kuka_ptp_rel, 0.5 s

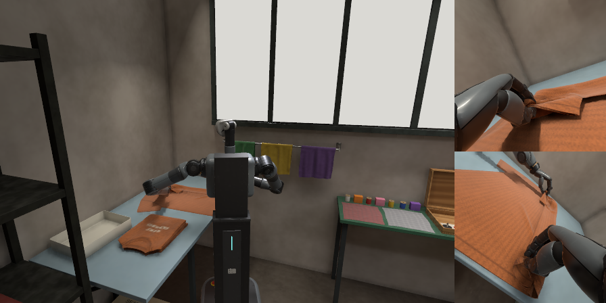R joints 30 32 -53 113 46 -64 -3, 467 45 828, 0 0 -100, 34 94 0, 0, tips 17 43 122, 25 59 125, 6 56 123, -13 53 121. L joints -12 68 -16 93 59 10 21, 566 493 839, 60 -24 -76, -80 -12 -59, 2, tips 17 -42 121, 25 -60 124, 6 -60 124, -13 -57 121. Torso joints 646. Base. Camera -1417 60 1680, 97 -3 -26, -3 -100 -1

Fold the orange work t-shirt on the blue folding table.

R: PTP_REL {A1 -0.37, A2 0.29, A3 -0.01, A4 0.10, A5 -0.04, A6 0.28, A7 -0.23}
R: SET_thumb({thumb_x -0.7, thumb_y -8.2, thumb_z 2.8})
R: SET_index({index_x 0.5, index_y 4.3, index_z 1.6})
R: SET_middle({middle_x 0.0, middle_y 2.7, middle_z 0.6})
R: SET_ring({ring_x 0.1, ring_y 3.1, ring_z 0.0})
L: PTP_REL {A1 -0.08, A2 0.03, A3 0.16, A4 0.11, A5 0.01, A6 -0.11, A7 0.00}
L: GRIP(0.0)
L: SET_thumb({thumb_x -0.6, thumb_y 7.5, thumb_z 2.7})
L: SET_index({index_x 1.0, index_y -4.9, index_z 1.8})
L: SET_middle({middle_x 0.0, middle_y -2.7, middle_z 0.8})
L: SET_ring({ring_x 0.2, ring_y -2.2, ring_z 0.2})
